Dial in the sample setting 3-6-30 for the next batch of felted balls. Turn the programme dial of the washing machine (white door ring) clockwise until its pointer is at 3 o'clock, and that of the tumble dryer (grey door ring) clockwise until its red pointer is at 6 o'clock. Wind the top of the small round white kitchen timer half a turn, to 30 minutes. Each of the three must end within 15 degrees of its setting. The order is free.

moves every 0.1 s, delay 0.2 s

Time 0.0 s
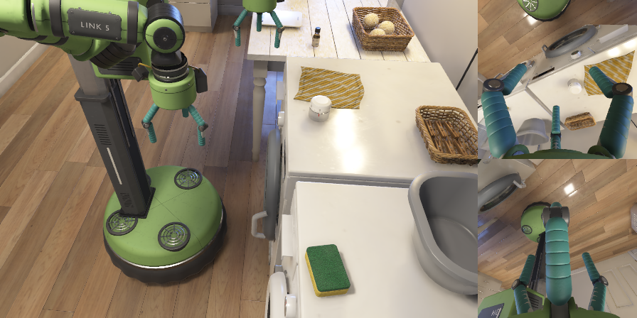C546 R471623385500600500492500400102e402554379 L514612465500600500508500600102e504567533

hold
R503504496501500497500 L500503500497496503500
R508511489502501493500 L499507501492489507500
R514521479503501487500 L499513502486479513500
R520529471504502482500 L499517503481471518500
R523534467503501479500 L499522502479466522500
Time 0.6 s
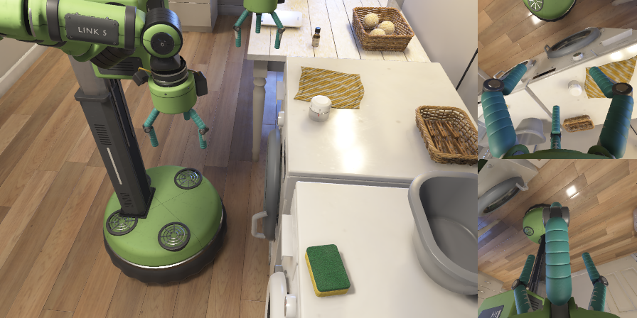C546 R473626382507600502491503400102e401556377 L514614465494600492498508600102e505570537

R525536465501501477500 L499524501478463525500
R525537464499501476500 L498526500479463526500
R525537465497501475500 L499528500479463527500
R526536465496501474500 L499530499480463528500e494545550
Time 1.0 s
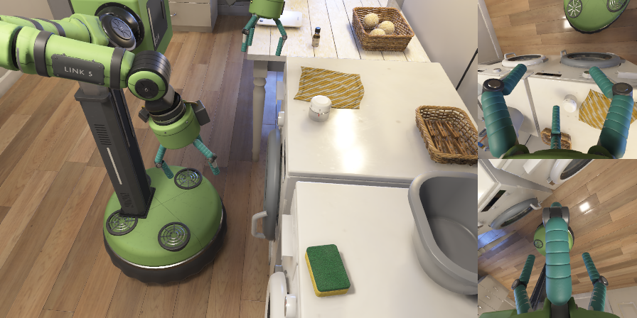C546 R481638371531595505491508401102e396565374 L513621466479590462455525586102e508583554

R526535466495502474500 L499531499481464529500
R526534467493502474500 L500532498481464530500
R525534467492502475500 L500533498481464530500
R524533468491501475500 L501535499481464529500
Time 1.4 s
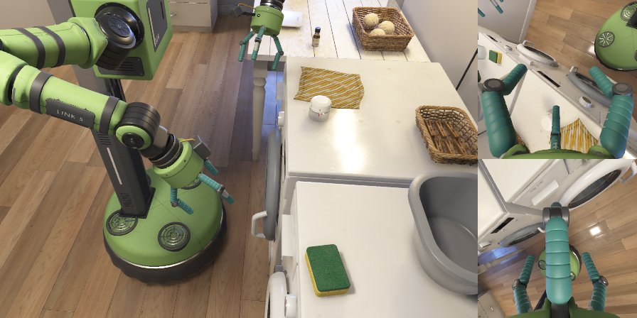C546 R490650360557582501492507401102e395573371 L513631465475570433417520552102e506598569

R523532468491501475500e523520485 L501535500481464529500
R522532468490501476500e529521483 L502535501481465529500
R520532467490501477500 L503535502481465528500
R518534465489501478500 L504534503481465527500
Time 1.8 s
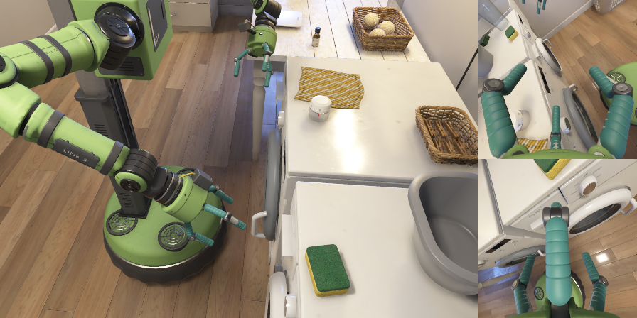C546 R499660350578562493492499400102e401581366 L513643465488546412401496512102e498612581

R517534464488500478500 L504531504482466525500
R517535464487499480500 L505529506481467524500e500497501
R518535465487498481500 L508529509480466523500e498511497
R519535467488498482500 L511533513479464523500e489535496
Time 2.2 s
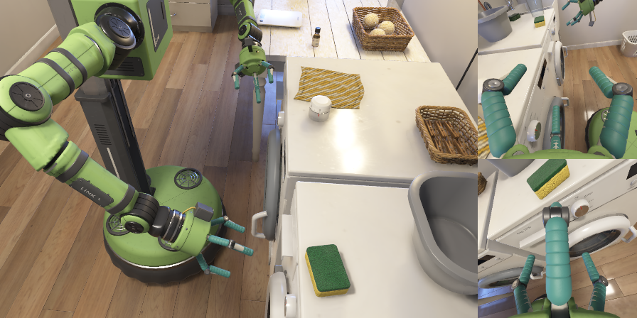C546 R505672339591540487490489401102e414593361 L514654466513526404409466478102e495615585

R520532470488497483500 L512535515479462523500
R518529473489498485500 L512535516478461522500
R516525477490499486500 L512534516476461520500
R512519482492500489500 L511534516475461519500
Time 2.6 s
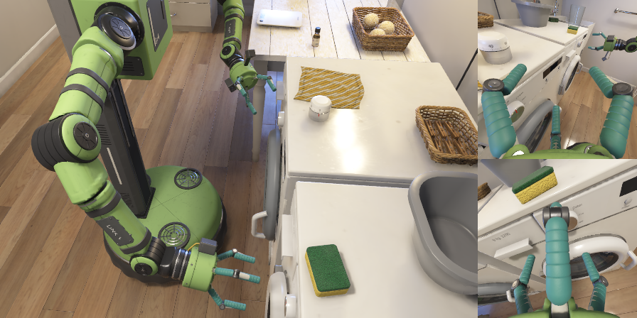C546 R511683328597520486491478403102e430611361 L518665470547510413436436458102e490629583

R508514487494501491500 L511533515473461517500e469561469
R505508492 L510532514472461515500e468558460
R502504496498502497500 L509532513471460513500e466554453
R501502498 L507530512472462512500e465548449
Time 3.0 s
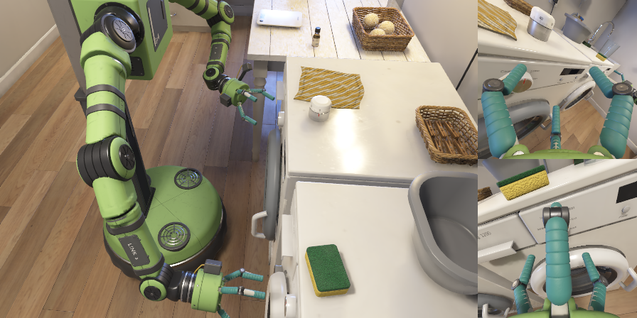C546 R515688323599507486488472405102e438626366 L521676475580501439470413460102e480649574

L505528510474464510500e466540448
L502523508478469508500
L501518506482475506500
L500512504488483504500
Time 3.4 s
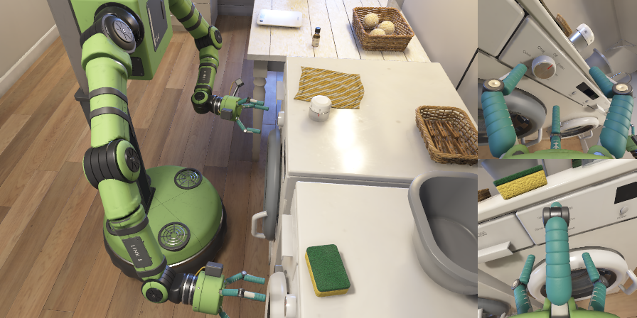C546 R515689323599506484487471405102e439627366 L523686479597498477494402481102e470663558

L500507502
L500503501498496501500
L500501500
hold
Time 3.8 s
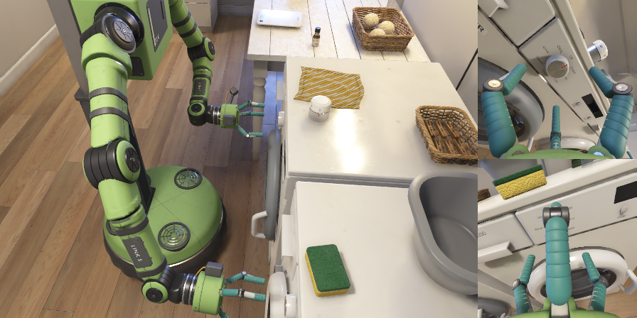C546 R515689323599506484487471405102e439627366 L523689480600500492499400491102e465667551

hold
hold
R502500500500500500495 L503499500500500500495
R514499498 L515498498
R527499496500499499478 L528498497500500500476
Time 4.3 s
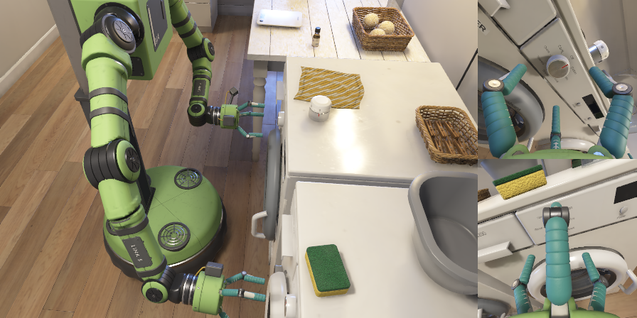C546 R515689323599506484487471405101e439627367 L523689480600500492500400491102e465667550

R533499495 L533498496
R530500495500499499480 L530499497500500500480
R520500496 L521499498
R511500498500500500467 L511500499500501500467
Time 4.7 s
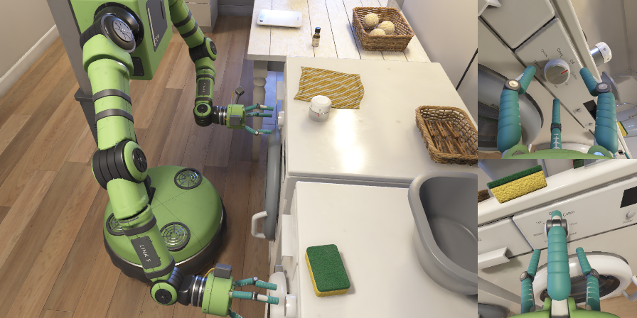C546 R523688322599506485488471405073e445633370 L531689479600500492499400491074e469665549

R505500499 L505500499
R503500500 L503500500
hold
hold
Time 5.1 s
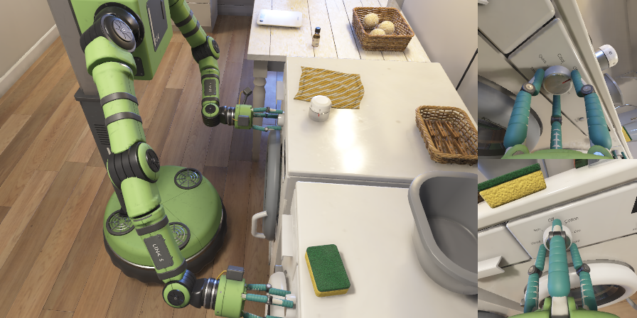C546 R527688321599506486488471405050e447636373 L535689479600500492499400491050e470665549

R503500500509501498500 L503499498518500498500e507496499
R503500500518501497500 L503499498536500496500
R503500500527502495500 L503499498555500494500
R503500500532502494500 L503499498564500493500e515491497
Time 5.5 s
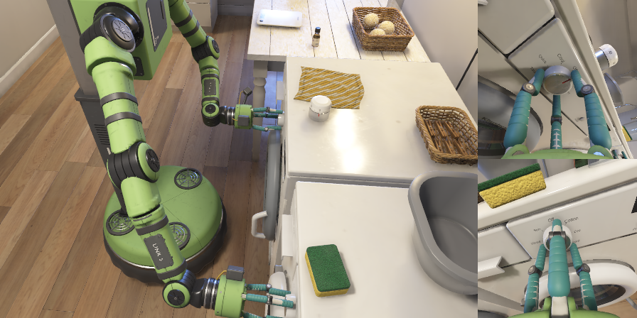C546 R527688321599506486488476404050e447636373 L535689479600500492499401483050e471664548

R503500500535503494500 L503499498569500493500
R503500500536503494500 L503499498570501493500
R503500500536503494500 L503499499571501493500e517489495
R503500500536503494500 L503499499571501493500
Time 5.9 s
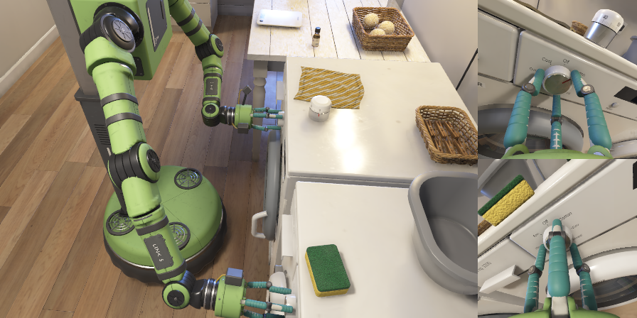C546 R526688321599506487486511402050e447636373 L535689479600500492494437423050e476661548

R503500500536503494500 L503499499571501493500
R503500500536503494500 L503499499571501493500e518487493
R503500500535503494500 L503499499571501493500
R504500500535503494500 L503499499572501493500
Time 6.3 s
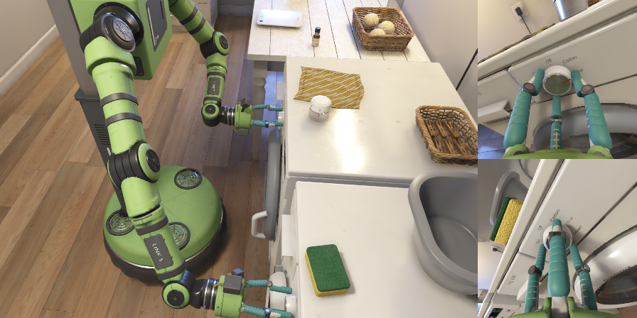C546 R526688321599506486485550415050e447636373 L535689479600500492492512401050e481658546

R504500500536502494500 L503499499572501493500
R504500500536502493500 L503499499571501493500e518485490
R504500499534502493500 L503499499567501493500
R504500499530503494500 L503499499561501494500
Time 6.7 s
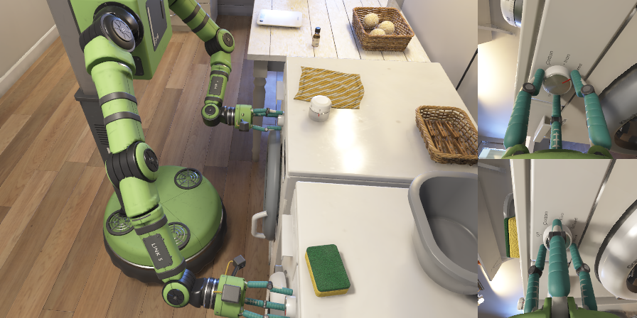C546 R526689321599507486486580441050e446635373 L535689479600500492495580440050e486654543

R504500499523503495500 L503499499547501495500
R504500499516503496518 L503499499532501497517
R503500499509502497500 L502499499518500498500
hold
